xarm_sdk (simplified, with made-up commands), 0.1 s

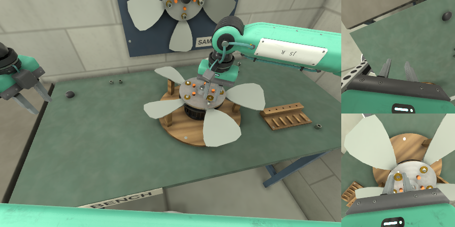R 538 -118 150, 0 1 -100, 31 95 1, 23. L 423 395 205, 0 0 -100, 97 -25 0, 40. Base. Head 3 50. Camera 132 5 532, 64 3 -77, 5 -100 0
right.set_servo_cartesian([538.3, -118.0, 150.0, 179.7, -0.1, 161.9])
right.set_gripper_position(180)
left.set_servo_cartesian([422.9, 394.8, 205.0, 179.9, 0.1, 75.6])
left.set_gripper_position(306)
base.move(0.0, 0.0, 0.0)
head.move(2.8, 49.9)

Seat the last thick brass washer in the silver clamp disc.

right.set_servo_cartesian([537.4, -118.1, 143.2, 179.7, -0.1, 161.9])
right.set_gripper_position(4)
base.move(-0.1, 0.2, 0.0)
head.move(2.6, 49.9)
